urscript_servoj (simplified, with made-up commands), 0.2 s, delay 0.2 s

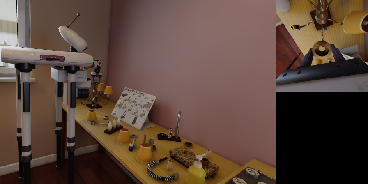R joints -90 107 81 67 80 103 118, 594 500 312, 1 3 -100, 99 -14 0, 57. Torso joints 667. Base. Camera -281 -1355 637, 61 77 -19, 79 -61 9
servoj([-1.5637, 1.8608, 1.4128, 1.1709, 1.3882, 1.8037, 2.0574])
rq_move(124)
set_torso([0.667])
set_base([0.000, 0.000, 0.0000])

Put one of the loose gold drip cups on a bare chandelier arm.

servoj([-1.6377, 1.8140, 1.4132, 1.3550, 1.3871, 1.7514, 1.9550])
rq_move(129)
